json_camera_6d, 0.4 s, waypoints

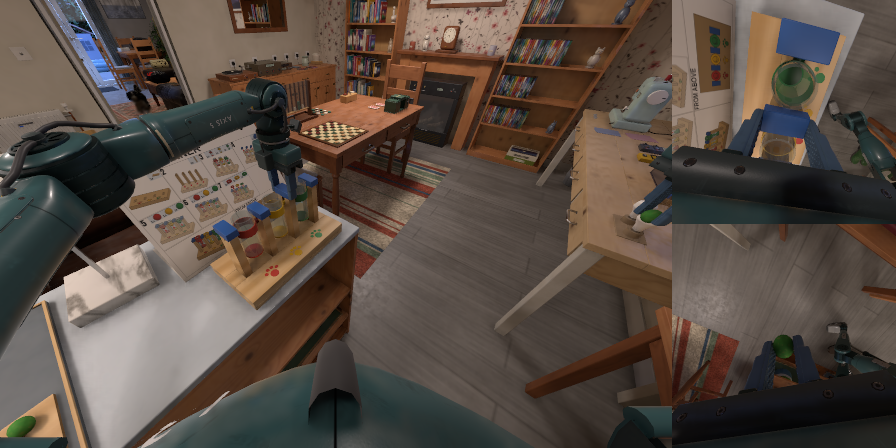R 614 -19 432, -1 74 67, 2 67 -74, 23. L -132 -86 568, 0 73 68, 79 42 -45, 50. Base. Camera 1351, 0 -74 -67
{"right": {"position": [0.614, -0.019, 0.432], "rotation": [1.000, -0.011, 0.020, 0.022, 0.671, -0.741], "gripper": 0.023}, "left": {"position": [-0.132, -0.086, 0.568], "rotation": [0.617, -0.534, 0.578, 0.787, 0.422, -0.450], "gripper": 0.050}, "base": [0.000, 0.000, 0.000]}

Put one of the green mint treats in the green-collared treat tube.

{"right": {"position": [0.613, -0.020, 0.432], "rotation": [1.000, -0.011, 0.020, 0.022, 0.671, -0.741], "gripper": 0.000}, "left": {"position": [-0.133, -0.082, 0.566], "rotation": [0.610, -0.534, 0.585, 0.792, 0.414, -0.449], "gripper": 0.040}, "base": [0.000, 0.000, 0.000]}
